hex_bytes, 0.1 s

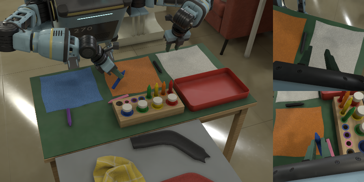R -62 868 1079, 57 80 17, 42 -10 -90, 15. L 183 861 1277, -13 94 32, 94 1 35, 37. Base. Camera 1731, 1 67 75, 100 -1 0

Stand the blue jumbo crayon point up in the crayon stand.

82B85980C7C08818ACE99800800800800800800AA7800800800
